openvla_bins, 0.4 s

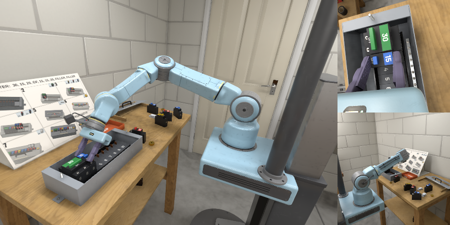R -297 137 553, -33 87 -36, -91 -20 36, 43. Camera 1325, 6 -93 -37

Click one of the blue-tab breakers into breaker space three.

127 127 128 128 128 128 205
